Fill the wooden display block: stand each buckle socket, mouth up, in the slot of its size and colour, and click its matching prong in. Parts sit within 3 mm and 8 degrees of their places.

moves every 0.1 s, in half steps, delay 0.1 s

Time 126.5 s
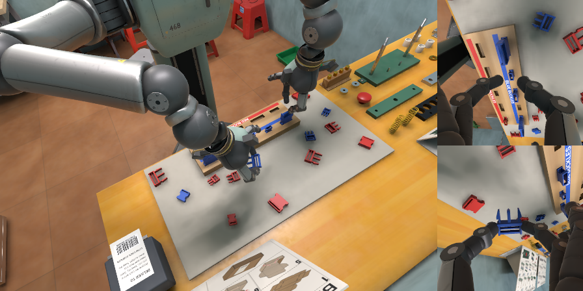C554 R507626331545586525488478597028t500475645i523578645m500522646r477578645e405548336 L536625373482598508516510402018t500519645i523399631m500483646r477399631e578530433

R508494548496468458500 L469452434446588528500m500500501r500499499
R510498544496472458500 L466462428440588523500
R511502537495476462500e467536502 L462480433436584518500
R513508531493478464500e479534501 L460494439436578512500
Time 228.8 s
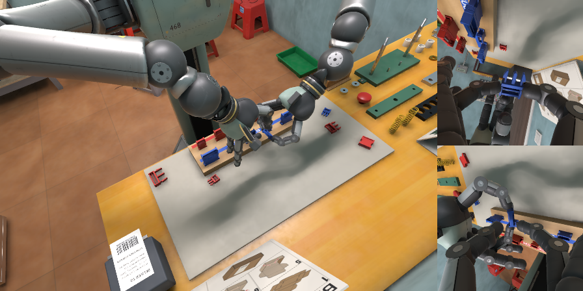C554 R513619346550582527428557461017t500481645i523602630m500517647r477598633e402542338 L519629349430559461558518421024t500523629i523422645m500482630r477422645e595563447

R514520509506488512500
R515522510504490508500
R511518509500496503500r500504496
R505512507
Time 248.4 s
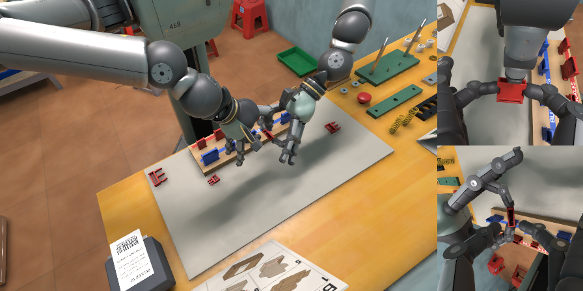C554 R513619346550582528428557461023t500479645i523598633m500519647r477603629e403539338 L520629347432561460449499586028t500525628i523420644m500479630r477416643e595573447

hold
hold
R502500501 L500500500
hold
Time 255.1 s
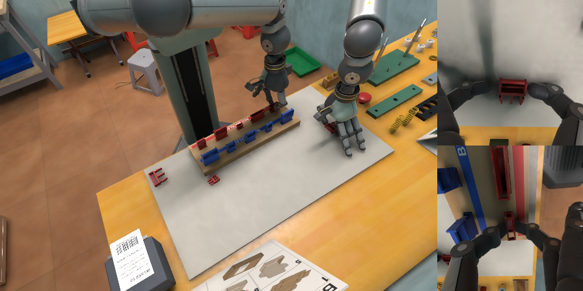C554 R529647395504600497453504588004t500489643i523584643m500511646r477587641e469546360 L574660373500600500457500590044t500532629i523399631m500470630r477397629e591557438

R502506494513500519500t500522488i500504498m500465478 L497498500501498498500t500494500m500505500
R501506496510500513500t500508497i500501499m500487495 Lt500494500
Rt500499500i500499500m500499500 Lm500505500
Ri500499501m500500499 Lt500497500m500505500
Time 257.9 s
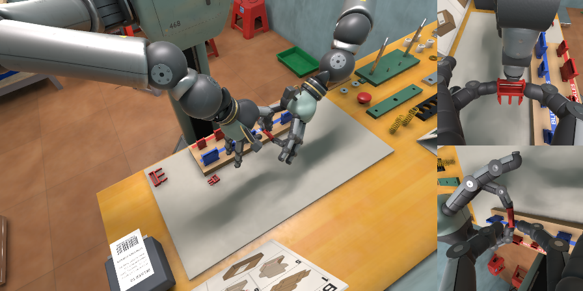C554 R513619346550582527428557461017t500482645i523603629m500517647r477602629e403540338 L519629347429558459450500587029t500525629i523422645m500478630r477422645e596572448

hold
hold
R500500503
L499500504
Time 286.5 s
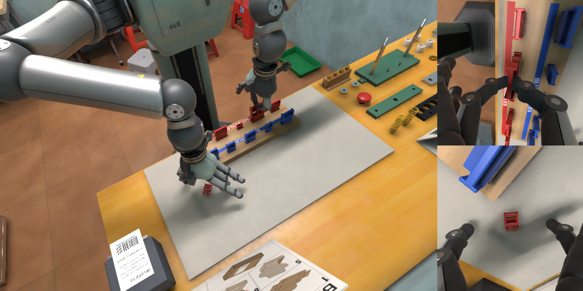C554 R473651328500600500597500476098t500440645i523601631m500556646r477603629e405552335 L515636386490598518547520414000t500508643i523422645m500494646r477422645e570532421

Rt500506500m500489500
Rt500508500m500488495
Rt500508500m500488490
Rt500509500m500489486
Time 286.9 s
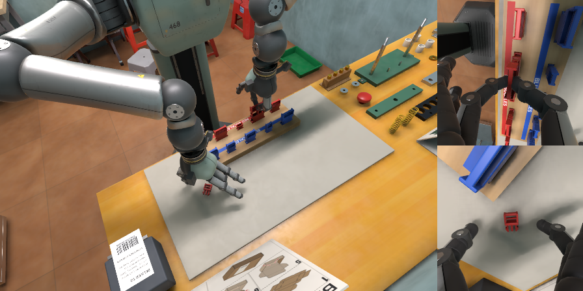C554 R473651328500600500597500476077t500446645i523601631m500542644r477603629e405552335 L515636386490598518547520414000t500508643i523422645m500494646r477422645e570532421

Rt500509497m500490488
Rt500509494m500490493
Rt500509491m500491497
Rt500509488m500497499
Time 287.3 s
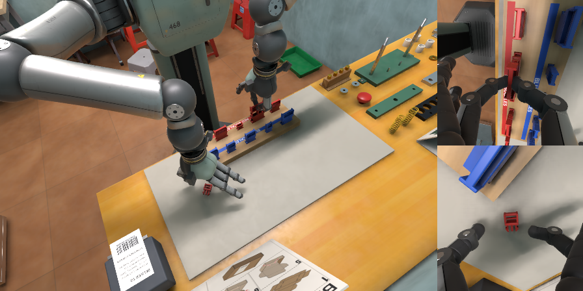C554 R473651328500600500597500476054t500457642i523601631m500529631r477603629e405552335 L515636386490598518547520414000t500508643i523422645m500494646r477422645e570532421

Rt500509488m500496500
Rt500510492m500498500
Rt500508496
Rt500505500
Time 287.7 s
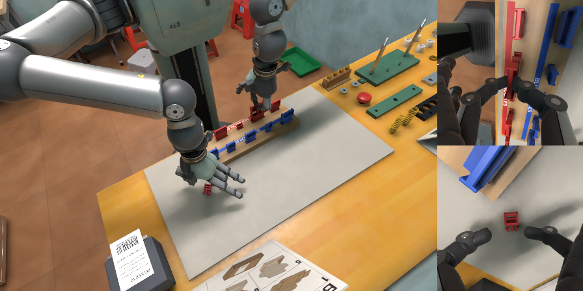C554 R473651328500600500597500476038t500469629i523601631m500524631r477603629e405552335 L515636386490598518547520414000t500508643i523422645m500494646r477422645e570532421

Rt500497504i500501499m500495499r500499501
Rt500503500i500503498m500499500r500499500
Rm500501500
Ri500502498m500502500r500501499
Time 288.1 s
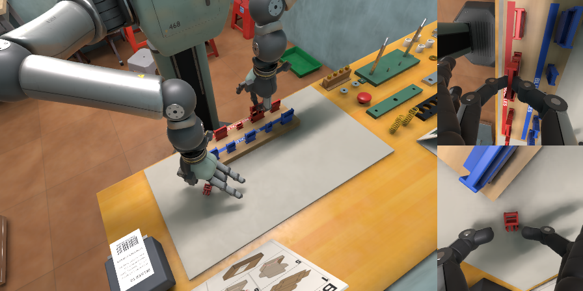C554 R473651328500600500597500476033t500471630i523601631m500522630r477601631e405552335 L515636386490598518547520414000t500508643i523422645m500494646r477422645e570532421

Rr500504496 Lm500543463
Rt500501500r500504496
hold
R500508503r500502498 L500504503
R500524503500502500500 L500512503
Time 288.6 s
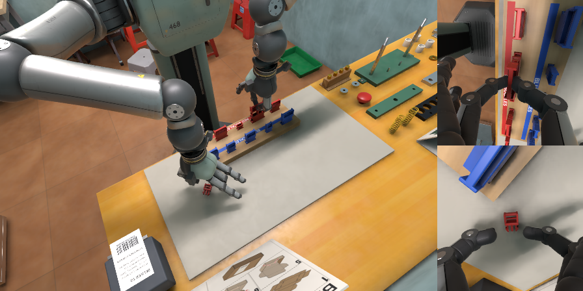C554 R473651328500600500597500476032t500474629i523603629m500524630r477599632e405552335 L515637386490598518547520414000t500508643i523422645m500494646r477422645e570532421

R500534503r500502498 L500518503
R500530503 L499520502
R500522503 L499518502
R499516502 L499516502
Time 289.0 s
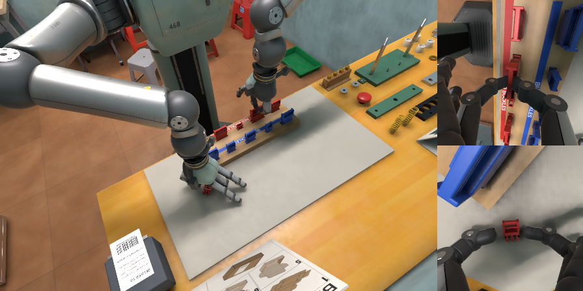C554 R473657328500600500597500475032t500474629i523603629m500524630r477598633e406555334 L515641386490598518547520414000t500508643i523422645m500494646r477422645e570534420

R499510502t500504500m500497500r500505496 L500514503
Rt500505500m500495500 L500520503
Rt500505500 L500522503t500473483m500542466
Rt500504500m500495500
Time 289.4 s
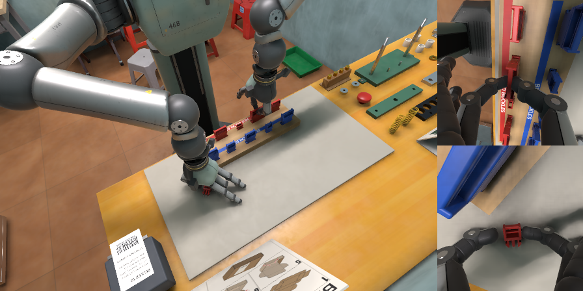C554 R473659328500600500597500475026t500477629i523603629m500521630r477600631e406557334 L515642386490598517547520414000t500508643i523422645m500494646r477422645e570535419

Rm500495500 L497516503
Rt500503500 L497506503e497498497
Rt500503500 L499498504
R502498501t500500499m500498499 L499494504
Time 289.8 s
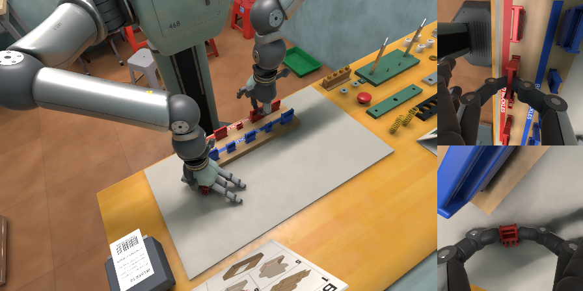C554 R473659328500600500597500475020t500479629i523603629m500516631r477601630e407557334 L515642386490598518547520414000t500508643i523422645m500494646r477422645e570535419

R502492501t500503498i500496504m500493497r500499501 L499492502
R502486501t500507496i500494505m500488493r500496504
R499480502t500508496i500494505m500487493r500493506
R497476503t500509496i500494505m500487493r500492506
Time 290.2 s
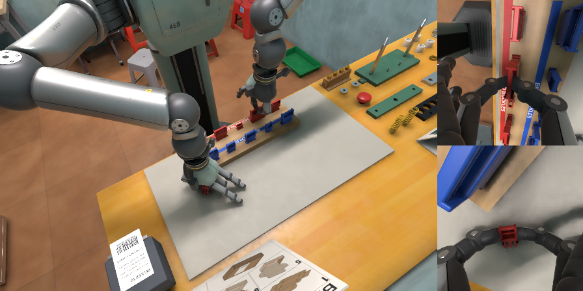C554 R473657328500600500597500475017t500479628i523599632m500514629r477599632e406556334 L515641386490598518547520414000t500508643i523422645m500494646r477422645e569534420

R500474503i500494505m500487494r500494505
R500476503i500494505r500494504 L500498503
R500484503i500494504r500494504
hold
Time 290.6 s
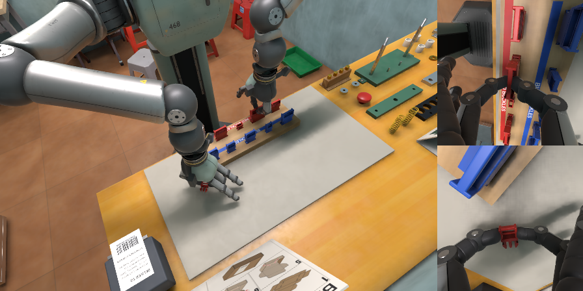C554 R473653328500600500597500475016t500480628i523592638m500515630r477591638e405554334 L515641386490598518547520414000t500508643i523422645m500494646r477422645e569534420

Rt500507497i500497502m500488494r500495503
Ri500496503m500489495r500496502
R499498502t500506498i500495503m500490495r500496502
R500492503i500498501r500496502 L499500502
R503480503t500505498i500501499m500491495r500496502e506486502 L499504502
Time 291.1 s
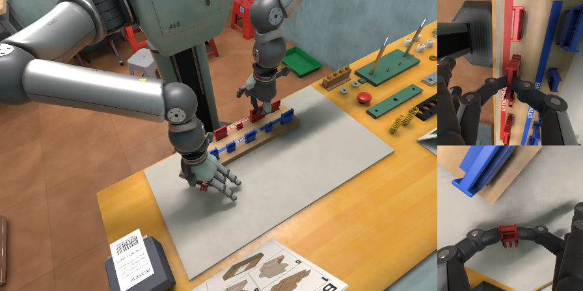C554 R473652328500600500597500475016t500480628i523587641m500515630r477585642e405553334 L515641386490598518547520414000t500508643i523422645m500494646r477422645e570534420

R505468504500502500500i500499500m500491496r500496502e505480504 L500506503t500486493m500525486
R511462506500506500500e509474505 Lt500499500m500501500
R516460508503512497500i500496502m500492496r500497501e508468506 Lt500501500m500499500
R524458512503516493500i500496502e502470507 L499502502t500501500
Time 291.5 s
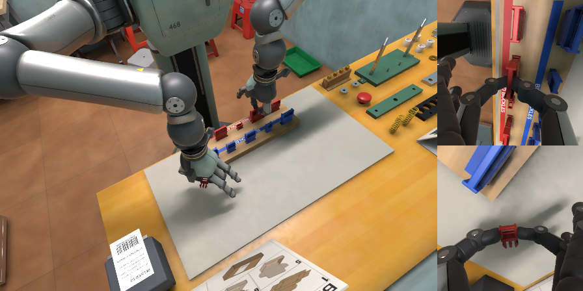C554 R474647328500600500596500473017t500480628i523585642m500515630r477581644e406549335 L515641386490598518547520414000t500508643i523422645m500493646r477422645e570534420

R528458513507520488500e493484505 L499500502t500501500m500501499
R535460513511524483500i500496502r500499500e483498502 L500492503t500502500m500501499
R540464514515528479500t500504498e477508499 L500482503t500506500i500498499m500497499r500498499
R543466517517530475500 L499470502t500511501i500488494m500491499r500487493
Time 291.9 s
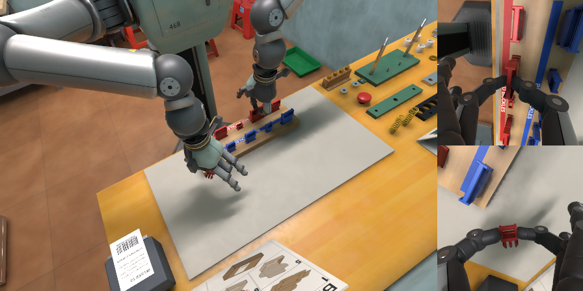C554 R481638331509600504591494459017t500480628i523581644m500515630r477578645e404545337 L515641386490598518547520414002t500510643i523422645m500490647r477422645e570534420

R546468519520530475500i500498500 L501460498500502500500t500513501i500483491m500490499r500484491
R549470522523530475500 L506454489499504502500t500508501i500486492m500493500r500484491
R550474520524530473500 L512450476492520509500t500502501i500487491m500498501r500487491
R550480520527530473500 L516446461481550520500t500498501m500501501r500491493
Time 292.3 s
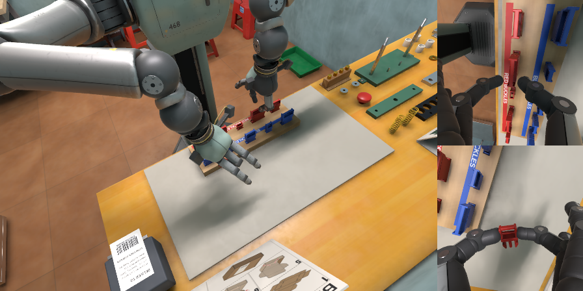C554 R491631335529595515577486438017t500480628i523578645m500515630r477578645e398549336 L516633385490598517546520413021t500521644i523407637m500482646r477408638e570530423

R550484520530528473500 L520444447467572528500i500493494r500496496e523476547
R550486520531526474500 L523446436458582530500i500496496r500496496
R549490522530524476500 L522452428450586529500
R546494522529522477500 L522462422443586526500i500496496
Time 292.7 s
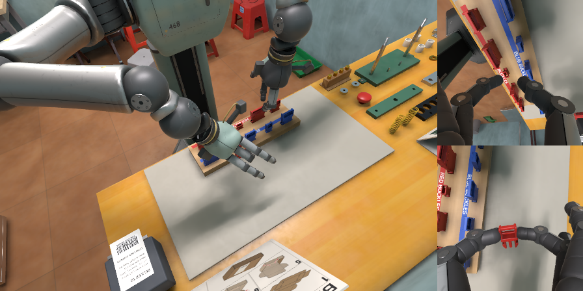C554 R503627339550583526560489420017t500480628i523578644m500515630r477578645e393558335 L520621373477597503497502400019t500519645i523400632m500483647r477400632e575525433

R542498518528518479500 L518474421437584521500i500496496
R537504517526516480500 L511486424435580514500i500496496e526526516
R532508518522512482500 L500502433440570508500e516526500
R526510516515508484500 L488518451451556504500e509528489
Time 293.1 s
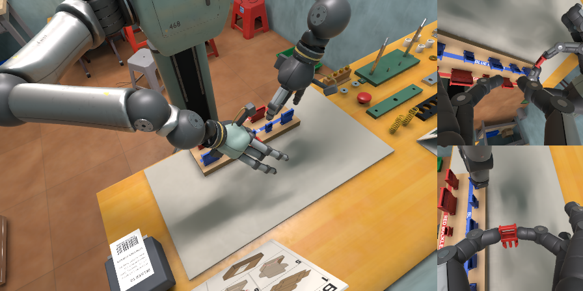C554 R513627343566568533546498411017t500480628i523578644m500515630r477578645e391568335 L524615355457588481444458429018t500519645i523401632m500483647r477398629e581529439

R517508511510504488500 L486524473466536501500
L492512491i500496496
L496502502496502499500
hold
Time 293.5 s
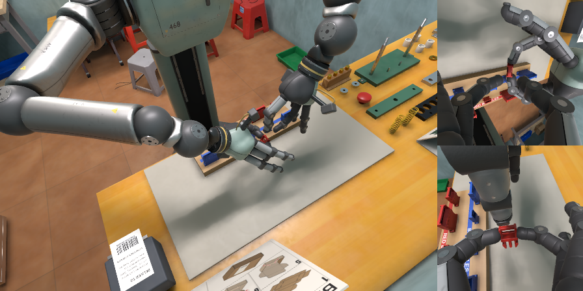C554 R517629345572559536543502410017t500480628i523578644m500515630r477578645e390574336 L522619347450582473428443460018t500519645i523402633m500483647r477398629e583533437

L499500502500500500500
Li500496496
L500500503
L496504499501500498500
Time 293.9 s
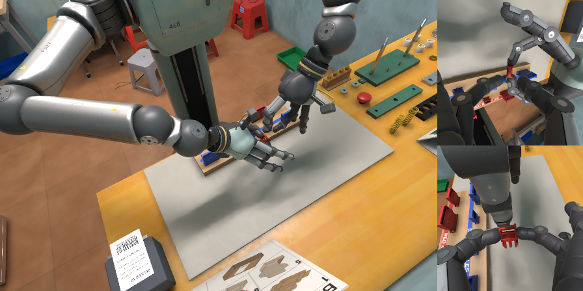C554 R517628345572559536543502410017t500480628i523578644m500515630r477578645e390574336 L522619347450582472428443461018t500519645i523402633m500483647r477398629e583533437

R500498503 L488516493502500494500
L483524489502500491500i500496496
L485522490
L490514497
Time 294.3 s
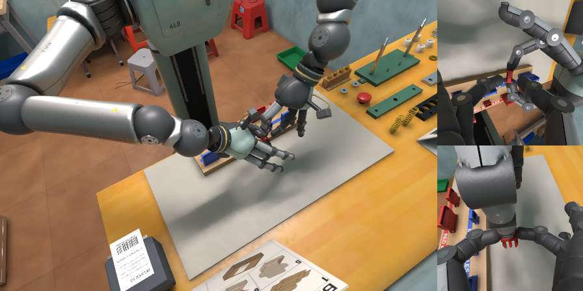C554 R517628346572559536543502410017t500480628i523578644m500515630r477578645e390574336 L520622346453584474426446460018t500519645i523402633m500483647r477398629e580533433

L494508501
L496506502t500496500i500495496m500504500
Lt500495500m500505500
Rt500505499i500499501m500491495 Lt500495500m500505500
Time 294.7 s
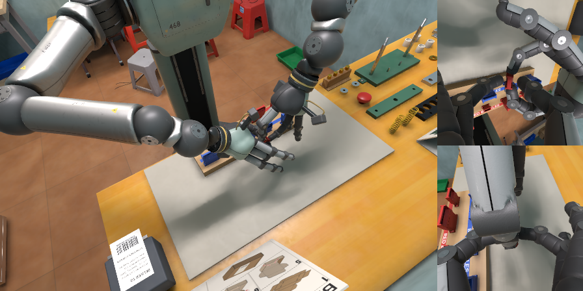C554 R517628346572559536543502410017t500480628i523578644m500515630r477578645e390574336 L518625345453584474426446460017t500518645i523402633m500484647r477398629e579534431

Lt500495500m500505500
L499498502t500495500m500505500
Lt500495500m500505500
Lt500495500m500501500
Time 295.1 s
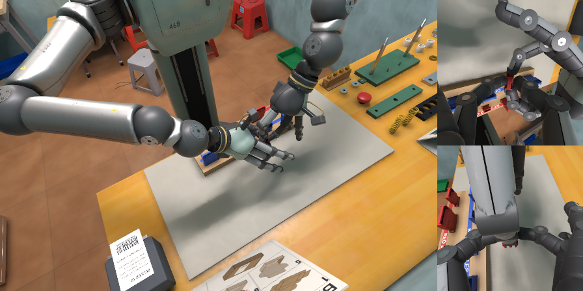C554 R517629345572559536543502410017t500480629i523577645m500514630r477578645e390574336 L518625345453584474426446460006t500513645i523398630m500489647r477398629e579534431

Lt500495500
Rt500502499m500496498 Lt500489495i500501500m500519491r500502502
Rt500500499m500499500 Lt500479487i500503503m500536477r500505504
R497494500t500499500m500501500 L500498503t500471479i500506505m500547463r500506505
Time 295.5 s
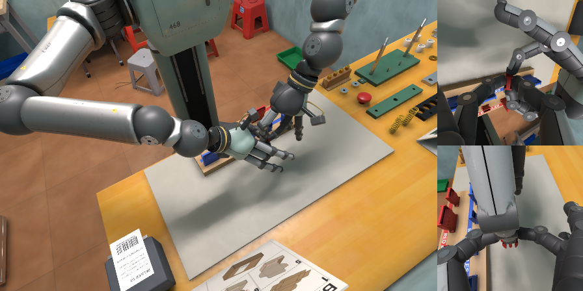C554 R517628345572559536543502410017t500480629i523577645m500514630r477578645e390574336 L518625345453584474426446460002t500509645i523399631m500489647r477398629e579534431

R490490497t500499500 L505498504t500472481i500507505m500544465r500506505
R482486493t500499500m500501500 L506498508i500507505m500544466r500506505
R479482494t500499500 L507500513i500507505m500544465r500507505
R477482494t500495500i500511495m500506500r500510495 L505500519503498500500t500474483i500507504r500507505
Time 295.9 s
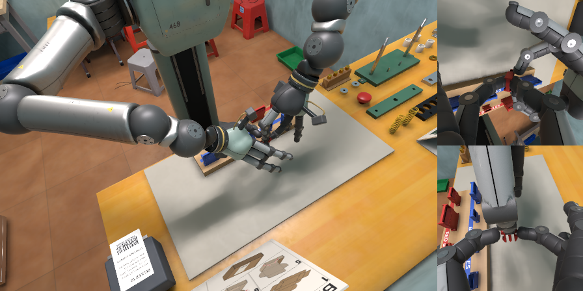C554 R515627344572559536543502410019t500478629i523577645m500516631r477578645e388573336 L519625345453584474426446460000t500506643i523407637m500492646r477404635e580534432

R474482491t500492500i500514492m500510500r500517491 L502500523507492501500i500507504r500507504
R466480488t500491501i500517489m500511500r500515492 L497500526513484503500r500507504
R463480488496496499500t500495500i500515489r500513491 L492498529520474501500i500506503r500507504
R458478489480484496500r500510492 L486498530526468500500i500506503r500507504
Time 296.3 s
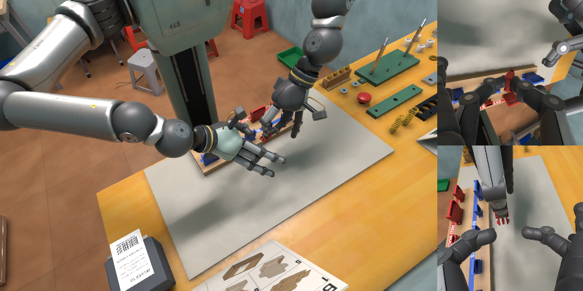C554 R509623342572559536543502410033t500472629i523589639m500524631r477592638e383571338 L519625349454585475429448452000t500506643i523415642m500492646r477413640e581534434

R453476488459468493500 L483498530530464498500r500507504
R453478488442454492500i500504497r500505496e489454507 L481500533531462497500i500504502
R452478486434446493500i500503498r500503498e492446506 L481498533531460494500
R450478488433440494500i500503498 L481500533531460494500
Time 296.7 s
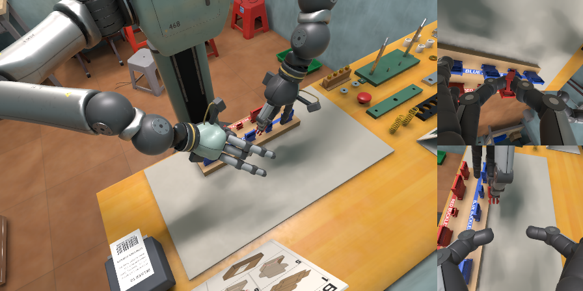C554 R499619339568565534561476424040t500470629i523600631m500528631r477601630e377565340 L516625356460590483445462426000t500506643i523420644m500493646r477420645e579532432

R445480489432432498500 L478500534532458492500
R445480489432428501500 L476502532532456490500e467488468
R445480489433422503500r500501499 L476504532530456488500e464486468
R446482490437418505500 L476504532529456487500
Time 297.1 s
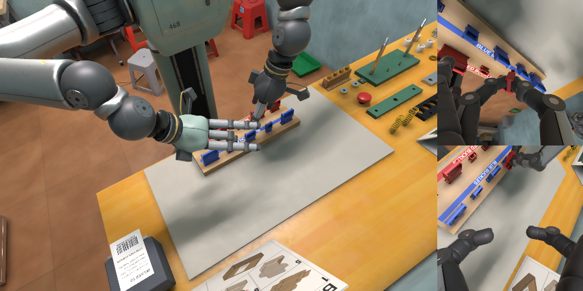C554 R488615335555579528583448481040t500470629i523603629m500528631r477601630e376554342 L511626363469595494471484406000t500506643i523422645m500493646r477421645e574530427

R446482490440414508500 L478506534527454486500
R446484490444410511500e522442508 L476510532525454485500
R448486491449408515500r500502498e526440509 L479512529523456485500
R449486492453406516500e526446509 L480514528520458485500
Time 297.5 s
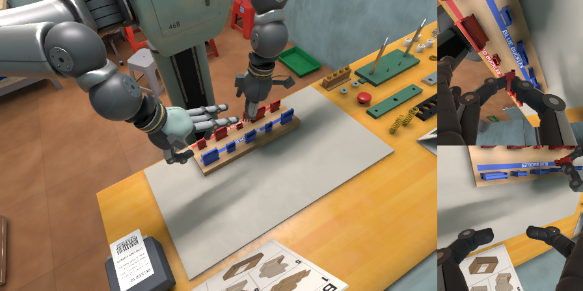C554 R475612332537591519573459555040t500470629i523603629m500528631r477601631e377543344 L506628370480598505504506400000t500506643i523422645m500493646r477421645e567529420

R452488492461406517500e527440514 L481516526518458484500
R454490493468406518500e529436518 L483520525515460484500
R455492495472408519500e526448516 L485522519514462486500
R458494494478414518500e522464510 L489522514509472489500
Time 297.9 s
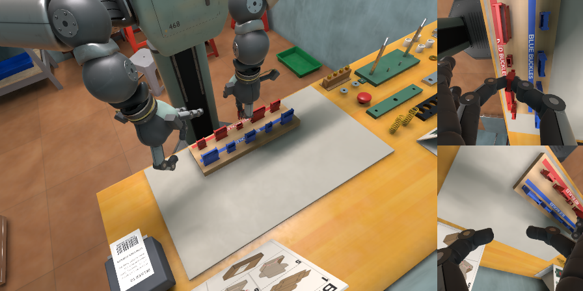C554 R463610330517598509519488597040t500470629i523603629m500528631r477601631e381531347 L502631375488598514536517408000t500506643i523422645m500493646r477421645e560530414

R464494494483420517500e520468511 L494522511504486495500
R468496495489432514500e517464517 L497522510
R473500499492454509500e507472516 L499520507
R482500500496476505500e501486508 L499512504
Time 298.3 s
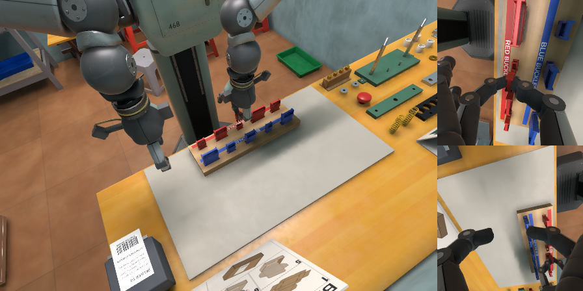C554 R455609328502600502462499592040t500470629i523603629m500528631r477601631e384523350 L500637377491598517549520415000t500506643i523422645m500493646r477421645e558534410

R492500501 L499504502
hold
R500498503
hold
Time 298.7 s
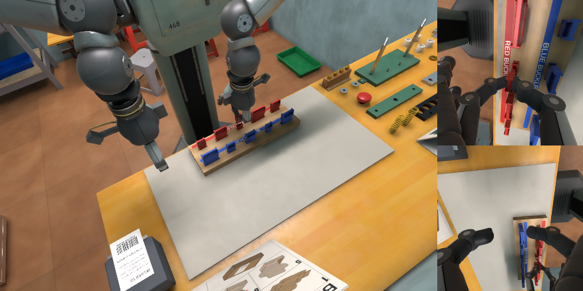C554 R452609327500600500452500588040t500470629i523603629m500528631r477601631e383521352 L500638377491598517548520415000t500506643i523422645m500493646r477421645e558535410

hold
hold
R502498504 L502498504
hold
hold
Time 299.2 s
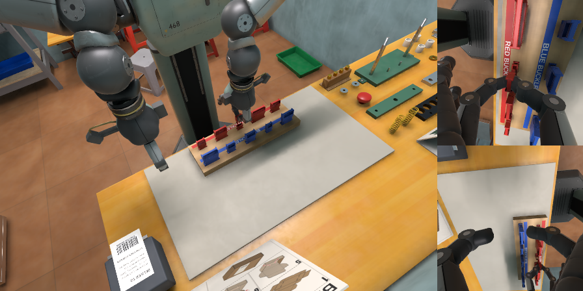C554 R452609327500600500453500588040t500470629i523603629m500528631r477601631e383521352 L500638378491598517548520415000t500506643i523422645m500493646r477421645e558535410

hold
L500502503
L500506503
L500508503
L500510503
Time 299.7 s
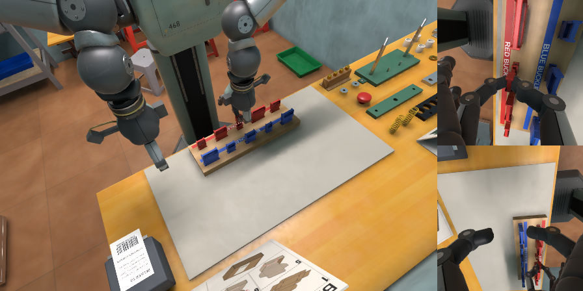C554 R452609327500600500453500588040t500470629i523603629m500528631r477601631e383521352 L500639378491598517548520415000t500506643i523422645m500493646r477421645e558535410

L500512503
L500512503
L500508503
hold
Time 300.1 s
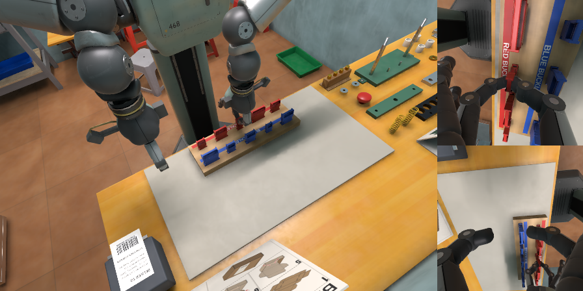C554 R452609327500600500453500588040t500470629i523603629m500528631r477601631e383521352 L500642378491598517548520415000t500506643i523422645m500493646r477421645e558537409

hold
hold
L500506503
L500512503
L500516503
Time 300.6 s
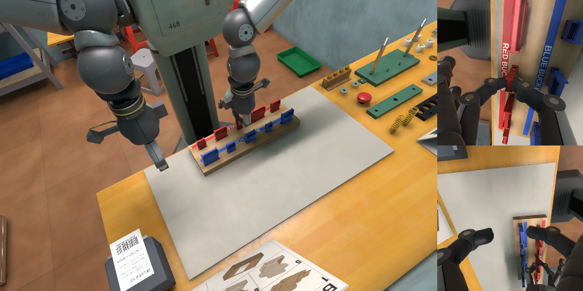C554 R452609327500600500453500588040t500470629i523603629m500528631r477601631e383521352 L500643378491598517548520415000t500506643i523422645m500493646r477421645e558538409

L502516501
L500514503
L502518504
L502518504
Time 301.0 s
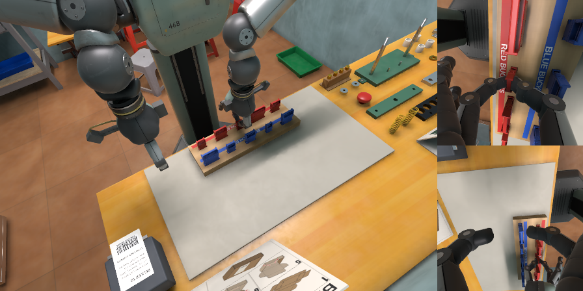C554 R452609328500600500453500588040t500470629i523603629m500528631r477601631e383521352 L500645377491598517548519415000t500506643i523422645m500493645r477421645e558539408

L500516503t500474483i500501500m500542467
L500508503
L502498504
L502494504
L502490504
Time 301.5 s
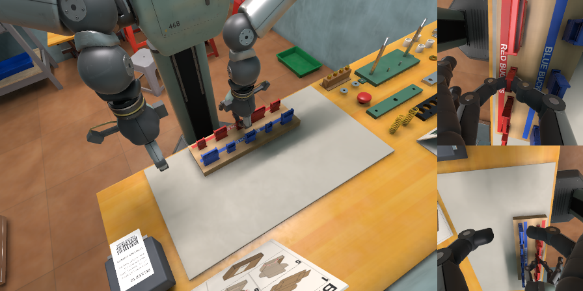C554 R452609327500600500453500588040t500470629i523603629m500528631r477601631e384521352 L500645377491598517548520415000t500506643i523423645m500493645r477421645e558539408

hold
hold
L500498503
hold
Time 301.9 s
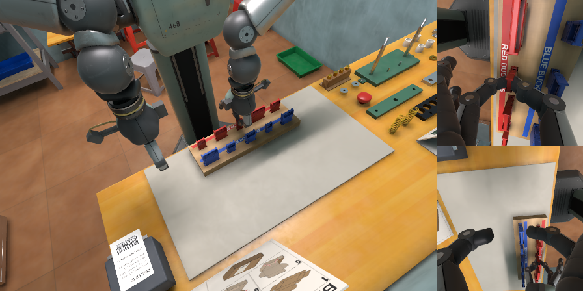C554 R452609327500600500453500588040t500470629i523603629m500528631r477601631e383521352 L500644378491598517548520415000t500506643i523423645m500493645r477421645e558539408

hold
L500502503
L500504503t500479488m500534478
L500504503t500493496m500513494
L500502503t500501500m500500501
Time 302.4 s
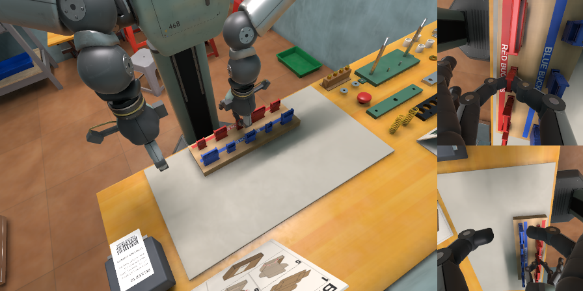C554 R452609327500600500453500588040t500470629i523603629m500528631r477601631e383521352 L500644378491598517548520415000t500506643i523423645m500493645r477421645e558539408

L500502503m500500499
L500500503t500501500m500500499
L500494503t500501500m500501499
L500488503t500503500m500499499
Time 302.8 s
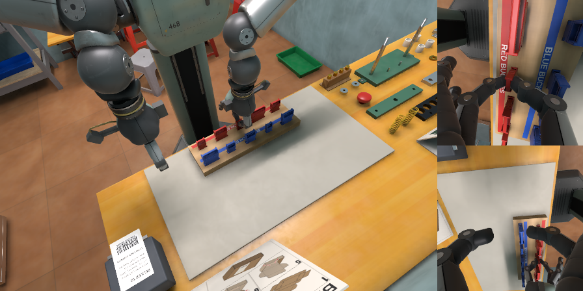C554 R452609327500600500453500588040t500470629i523603629m500528631r477601631e383521352 L500645378491598517548520415000t500508643i523423645m500490647r477421645e558539408

L500476503t500508500i500492496m500494499r500492496
L503462503t500512501i500486492m500492499r500486492
L514450501t500512501i500486492m500492500r500486492e506466521
L531442500498500499500t500506501i500487492m500496501r500488492e513458531
